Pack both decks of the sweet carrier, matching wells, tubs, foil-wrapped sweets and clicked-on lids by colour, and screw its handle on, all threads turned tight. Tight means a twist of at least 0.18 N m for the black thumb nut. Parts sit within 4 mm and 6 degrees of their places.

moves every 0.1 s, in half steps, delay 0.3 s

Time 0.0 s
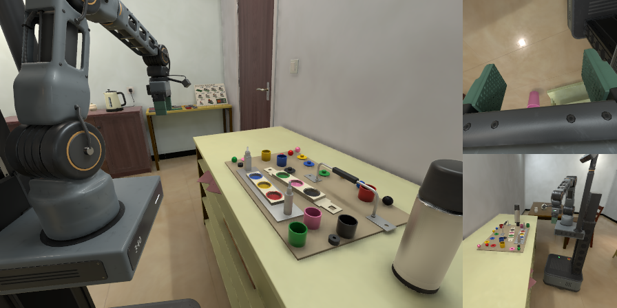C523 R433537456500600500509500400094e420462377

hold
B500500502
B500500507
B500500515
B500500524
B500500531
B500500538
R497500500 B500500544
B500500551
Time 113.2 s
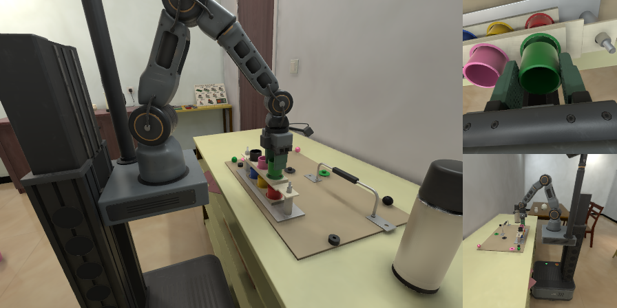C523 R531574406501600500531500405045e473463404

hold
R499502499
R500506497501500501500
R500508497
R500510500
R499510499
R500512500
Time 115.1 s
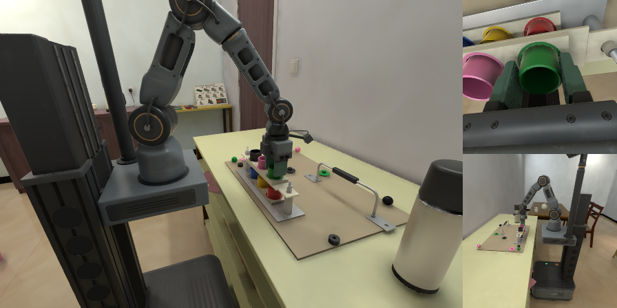C523 R532579405500600501531501405051e477465404

hold
R500482500
R500466500500500500497
R506460500500496500500
R516464498499490501500
R544470494497474506500
R569478491496458507500
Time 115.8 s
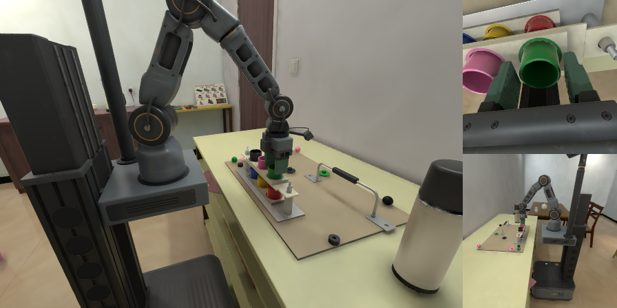C523 R532576405500600501531501405055e475463404

R589488488493440510497
R596492486490428513500
R593494486489424512497
R589498488487424507500
R583498488486424506497
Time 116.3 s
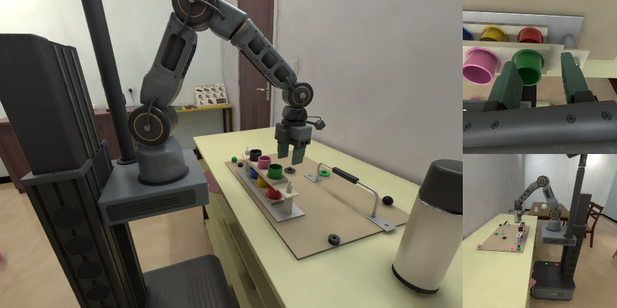C523 R545568404495600497558500418049e481466404

R583498488485422505500
R583500488484422502500
R580500488484422499500
R582500489484422496500
R585502489486422495500
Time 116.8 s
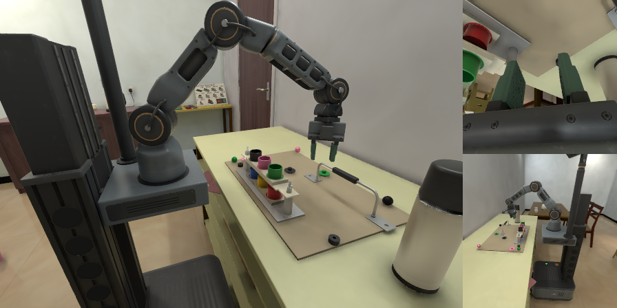C523 R568567400494598481597501475043e497478406

R589504490484422493500
R592508490486422492500
R596514492488422489500
R599524491490422488500
R603542493491426486500
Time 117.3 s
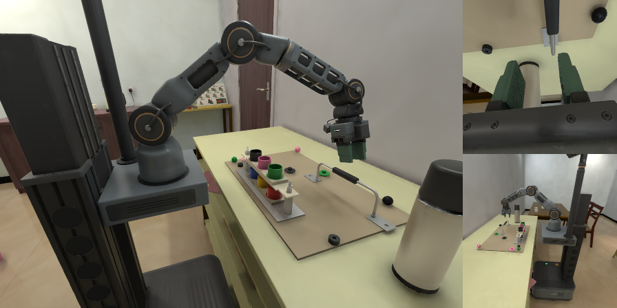C523 R590568397514594470590500544043e505488407

R600562493494436486500
R578580494498460490500
R548586493
R523572499
R508550500
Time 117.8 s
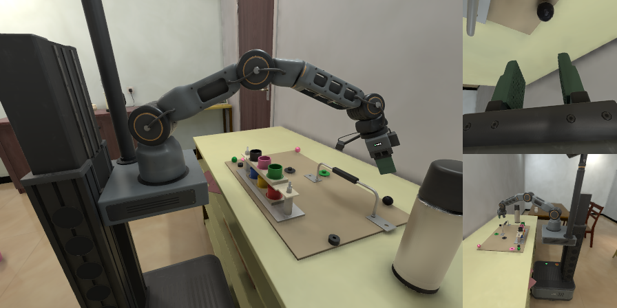C523 R616576395540589480544501590043e515506404

R501524501
hold
hold
hold
R500516500
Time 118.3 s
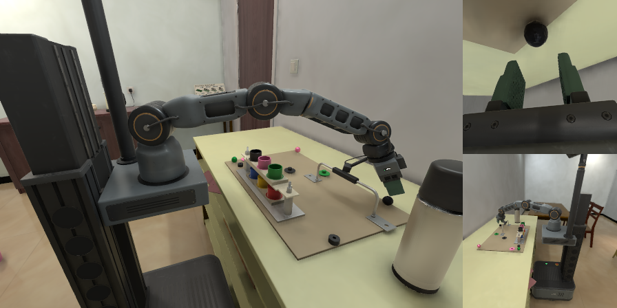C523 R622592394543588483538500593043e520522403

R500534500
R499542499
R500538500
R500528500
R500520500500500500497
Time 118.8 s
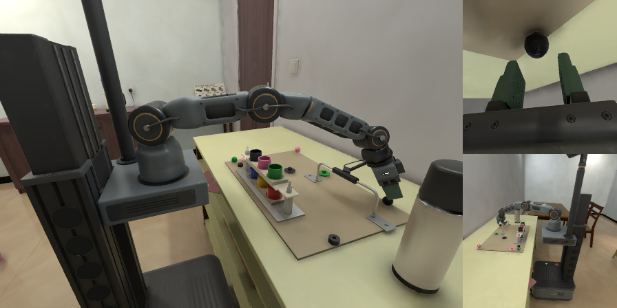C523 R622597394543588483538500593043e520525403

R500512500500500500496
hold
R500502500500500500497
hold
R500500500500500500497
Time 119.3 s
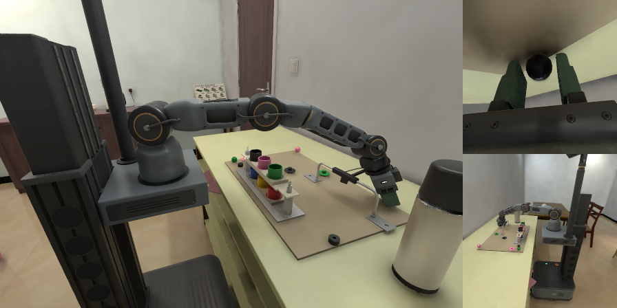C523 R622602394544588483538499593039e521530403

hold
R500500500500500500497
hold
R500500500500500500497
hold
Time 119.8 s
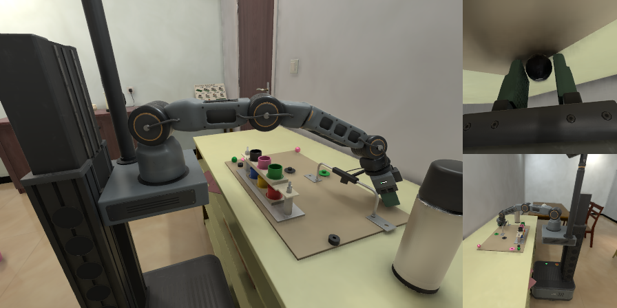C523 R622603394544588483538499593030e521530403

hold
R500480500500502500500
R497456500500508500500
R493422502500522500500
R483402503499538501500
R469388509500554500500
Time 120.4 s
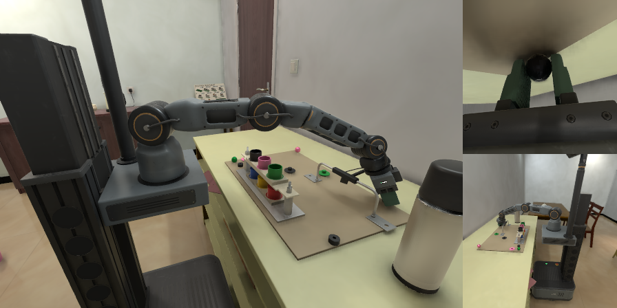C523 R622602394543588482538500592028e521529403

R452390516500566500500
R431404526500574500500
R415422532499578501500
R405442537499580501500
R399460540499580501500
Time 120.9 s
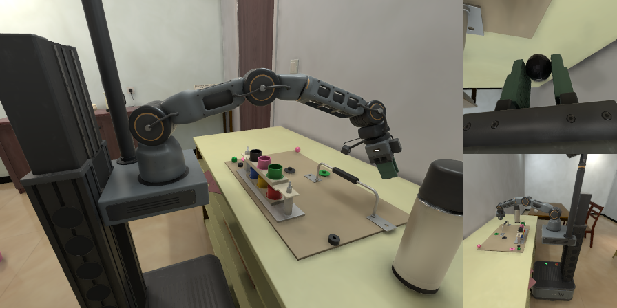C523 R616577396534588468569499572028e517511407

R397478543499580501500
R395486544500580500500
R394494545500582500500
R392498547501580501500
R391502548500580503500
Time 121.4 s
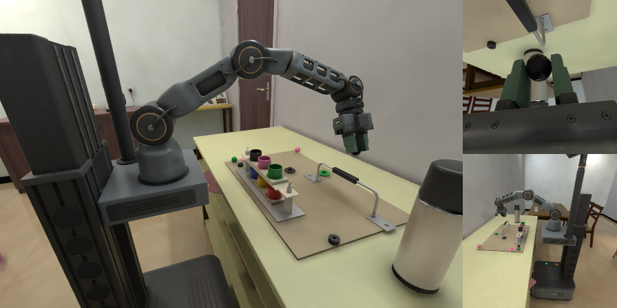C523 R592563406505588453600499510028e509495415

R388500551500580503500
R384500553501580501500
R381500556501578501500
R381502559501570501500
R383504557501560501500
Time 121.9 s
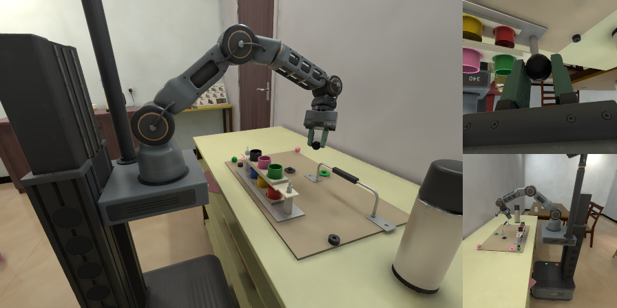C523 R564562418473588461581499442028e502486418

R383506557501544501500
R388510554500530503500
R404522547
R426534535501506501500
R458536518
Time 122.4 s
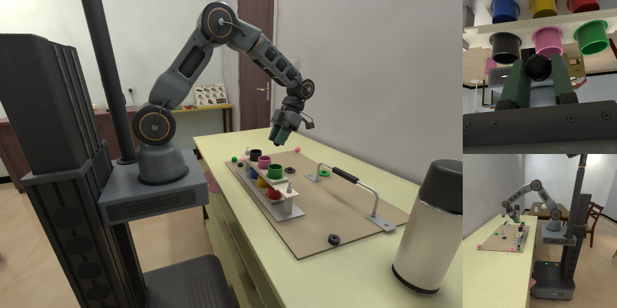C523 R533563433457589482537500407028e488473418

R485532508
R499520501
hold
hold
hold
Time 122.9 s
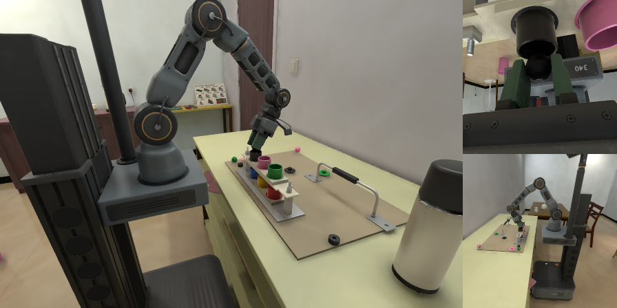C523 R517571440455588485531500405028e483470421

R503500500500500500509
R504498498
hold
hold
hold
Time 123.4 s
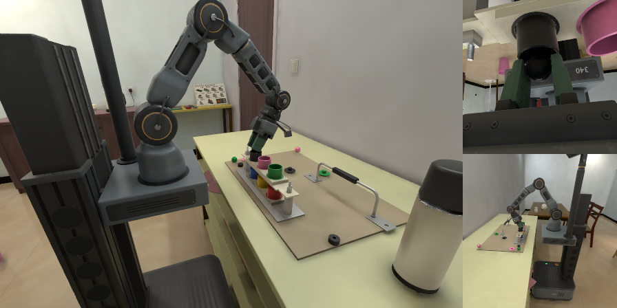C523 R517571440455588486531500405028e483470422

hold
hold
hold
hold
R503494506501500499500
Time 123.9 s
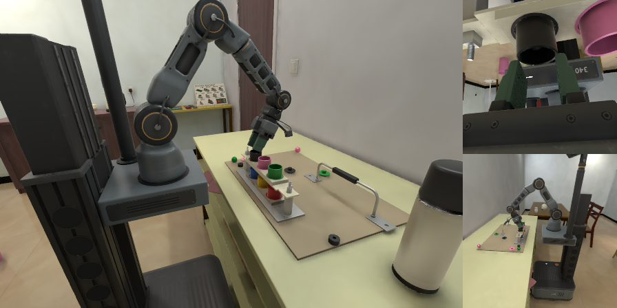C523 R518571440455588486531500405037e483470421

R510490512500500497504
R522492526501498493500
R537498540504498490500
R556502561505496483500
R572502579509496476500
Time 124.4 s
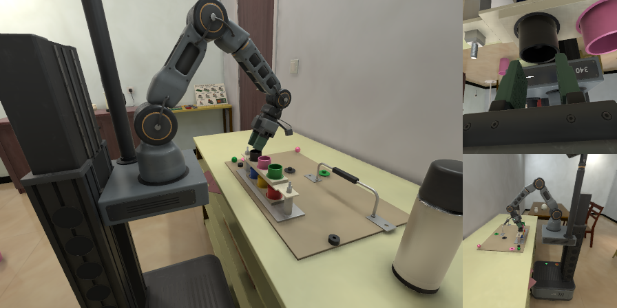C523 R519570441456589486531500405037e483470422

R582504591512494467500
R583502592515492464500
R585502594516492460500
R585502594517492458500
R586500595519492457500
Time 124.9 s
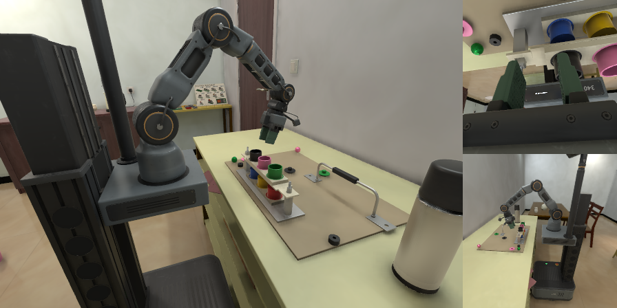C523 R534570458473596490534500406041e487475428

R586500595520492458500
R586502595519492460500
R585504594519492460500
R585512594519492463500
R582520591517494467500
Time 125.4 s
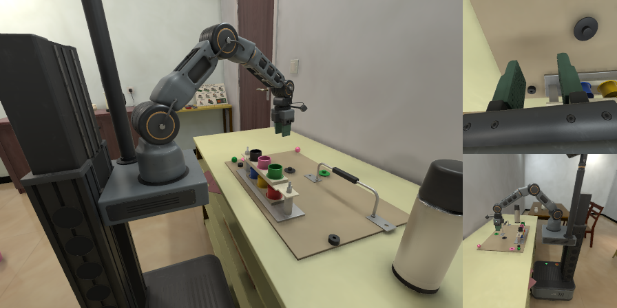C523 R556570483509600504541500409041e490483437

R577538587515496473500
R569554579512496478500
R551570557
R532576536503498494500
R516564518
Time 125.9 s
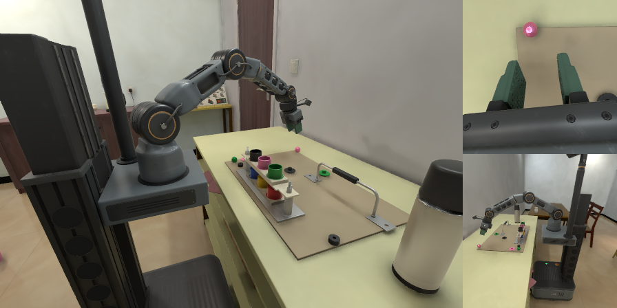C523 R578575506537591519546500411041e498500447

R507546507
R503522500
hold
hold
hold
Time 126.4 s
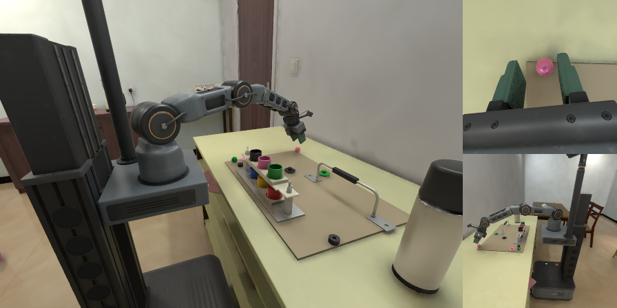C523 R586591515542588522547500412041e502523452

R499518499
R499534499
R500542497
R501536499
R499528499
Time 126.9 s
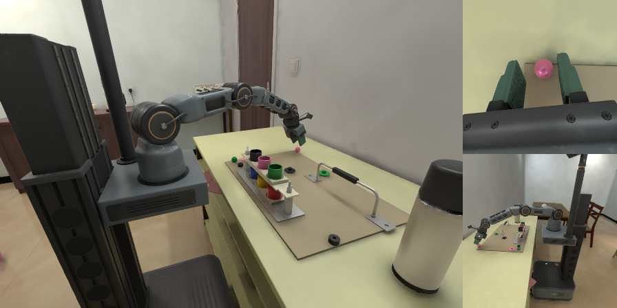C523 R586594515542588522547500412041e503524452

R500520500500502500497
R500510500500502500496
R500506500
hold
hold
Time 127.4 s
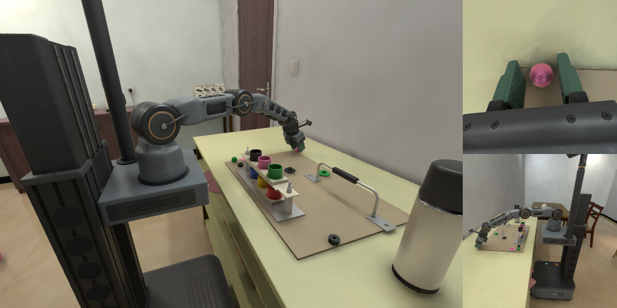C523 R586602515542588522547500412041e503530453

R500500500500500500497
hold
R500500500500500500497
hold
R500500500500500500497
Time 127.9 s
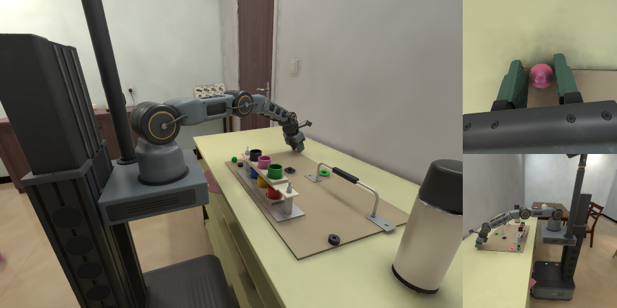C523 R586602515542588522546500411034e503531453

hold
R500500500500500500497
R500496500
R500480500500498500500
R499456499
R496422493500496500500
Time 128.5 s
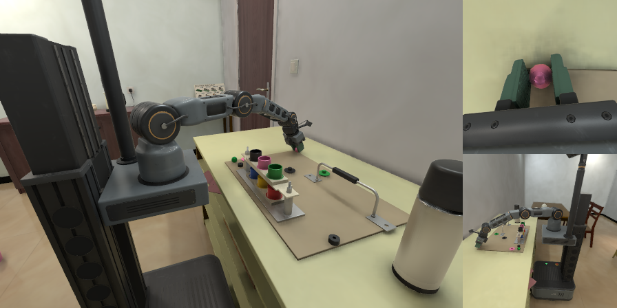C523 R586602515542588522546500411028e503531453

R491396486500494500500
R484384471500492500500
R472390454500490500500
R459404436500490500500
R450420419499488501500
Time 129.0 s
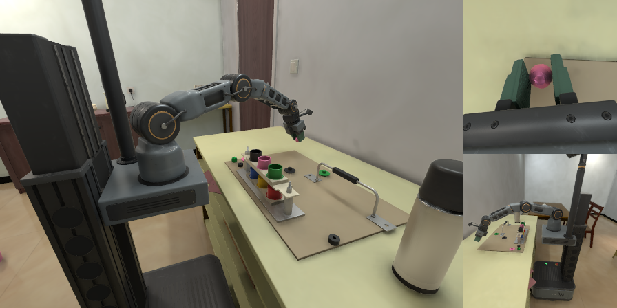C523 R584585513541588524550500413028e502517451

R441444405500486503500
R435464397500486503500
R432482394499486501500
R433492393499486501500
R432498392499488501500
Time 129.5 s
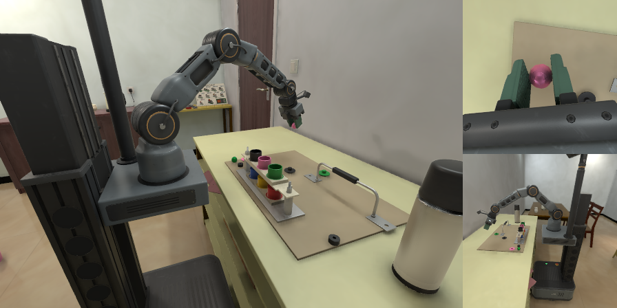C523 R571564493538588529559500419028e492485438

R430500390500488500500
R430502390500488500500
R433502390499488501500
R433502390499488501500
R430504390499490501500
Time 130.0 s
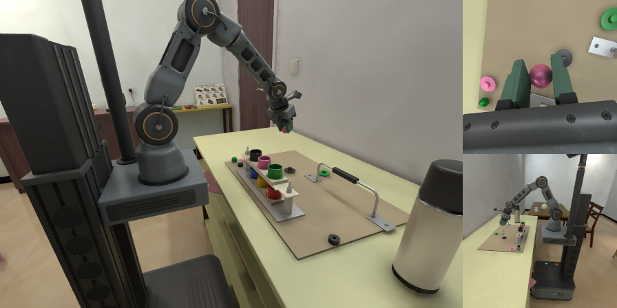C523 R553562465535588533568500427028e478467421

R430508390499494501500
R435514394499496501500
R444524408
R454534426
R475538457
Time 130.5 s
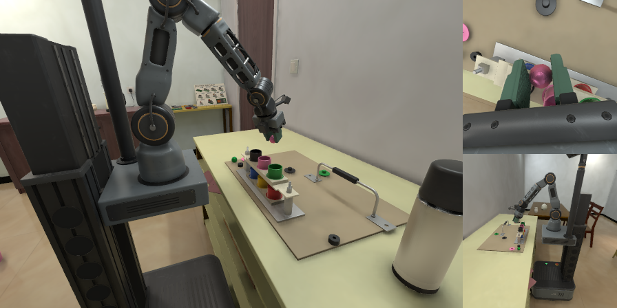C523 R535563437532588535574500432028e463459408

R491536483
R500522497
R500508500
hold
hold
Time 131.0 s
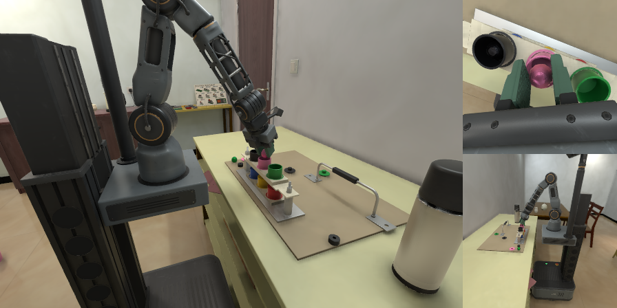C523 R527571424532588535574500433028e461459404

R500502500500500500510
R499504499
R499504499
hold
hold
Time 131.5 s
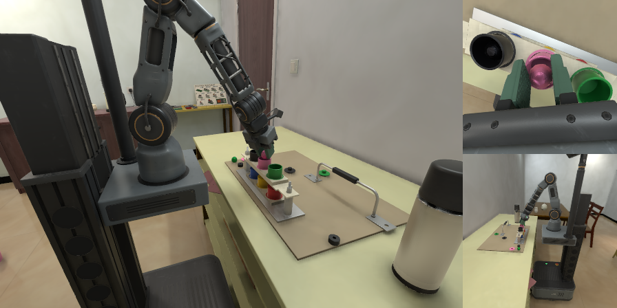C523 R527571424532588535574500433028e462459404

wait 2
R497490506
R493482513499502501504
R485482533497504503500
R479490552495508506500
R474494563492512509500
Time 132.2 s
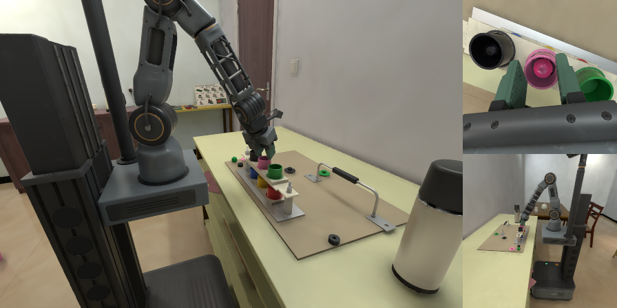C523 R527571425532588535574500433038e461459404

R471496566490514510500
R471496569490516510500
R472498567490518510500
R469500565490518513500
R471500563490518513500
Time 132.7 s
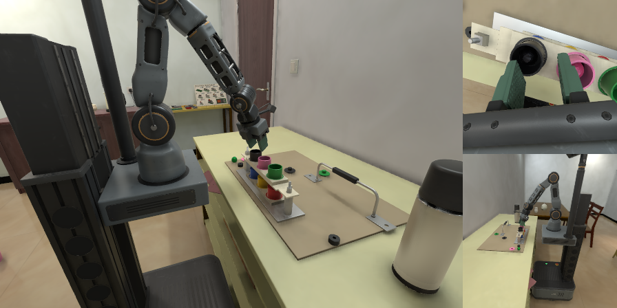C523 R521568438529592527569500427042e455458407

R465502575489522517500
R459506590488528522500
R453514602487530523500
R451524602489528523500
R453542596492526523500
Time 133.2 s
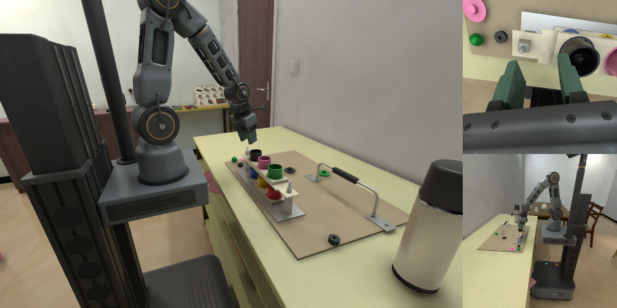C523 R513568456521597514556500417042e457458414

R457564589494524521500
R469580567495516514500
R480586542499508507500
R489574520
R496556507
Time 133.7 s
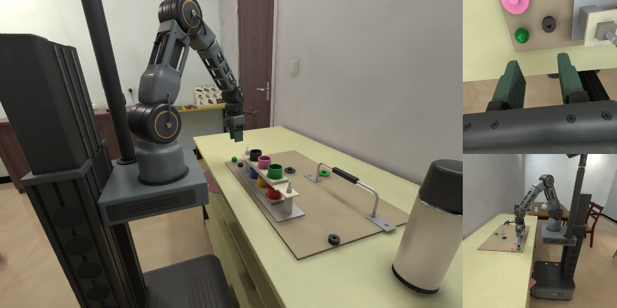C523 R501577481503600501535500406042e465466434

R501532501
hold
hold
hold
R500502500
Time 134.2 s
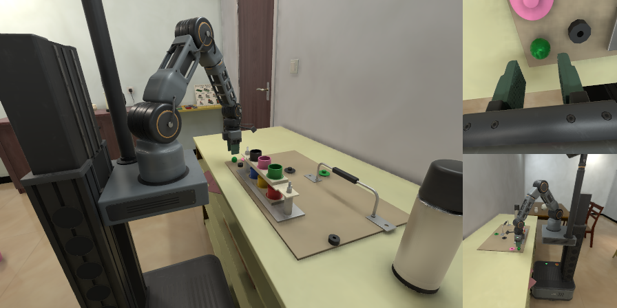C523 R498593487500600500532500405042e471475446

R501518499
R501532499
R501538499500502500500
R500536500
R500530500
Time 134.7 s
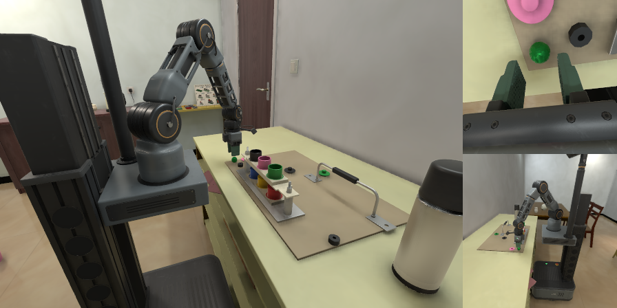C523 R499596487500600500531500405042e471476446

R500520500500500500497
R500510500500500500496
R500504500
R500502500
hold
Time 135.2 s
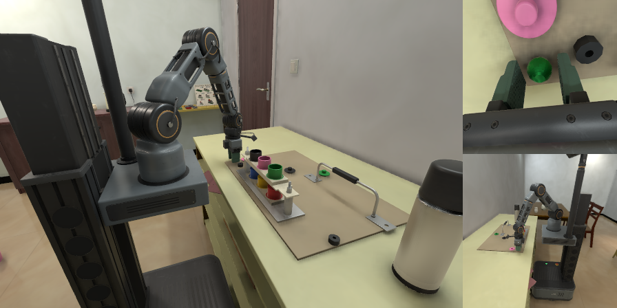C523 R499603487500600500531500405042e474481451

R500500500500500500497
hold
R500500500500500500497
hold
R500500500500500500497
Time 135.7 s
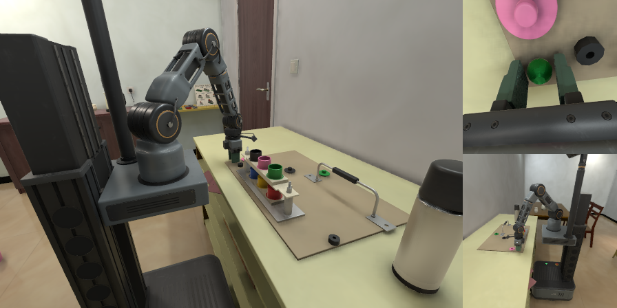C523 R499604487500600500531500405035e475482451

hold
R500500500500500500497
R500496500
R501480499
R501458499
R503428494
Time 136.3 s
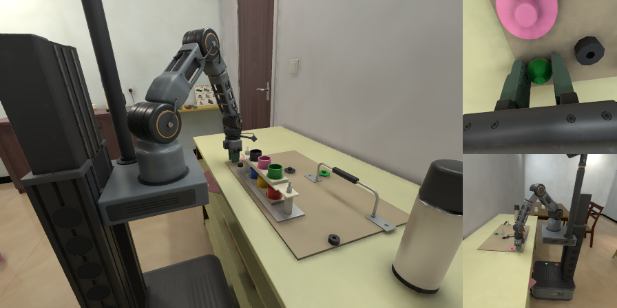C523 R499604487500600500531500405028e475482451

R505404486
R513390468
R520392453
R529406431
R534424414
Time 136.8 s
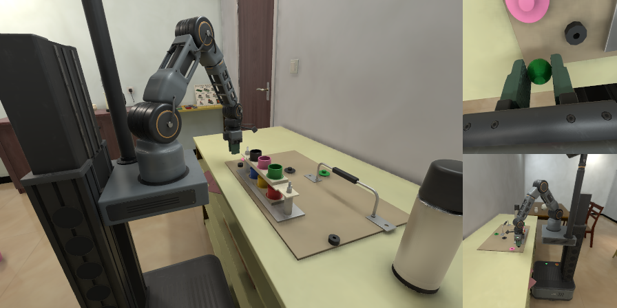C523 R499590486500600500531500405028e470473443

R540446400
R544462393
R546480387
R549490384
R548498383
